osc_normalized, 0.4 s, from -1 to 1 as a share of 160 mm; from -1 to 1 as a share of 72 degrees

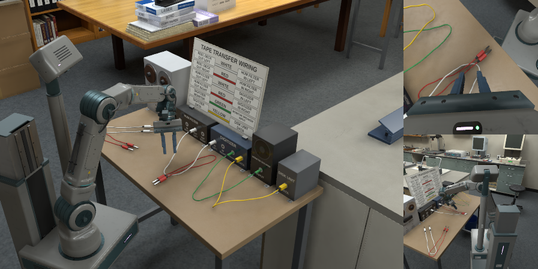R 235 385 86, 27 -42 -86, -85 -53 -1, 28. Base. Camera 976 -922 1086, -36 77 -53, 91 41 -1

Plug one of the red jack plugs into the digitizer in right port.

[0.060, -0.297, -0.044, 0.008, 0.005, -0.440, 0.49, 0.000, 0.000, 0.000]
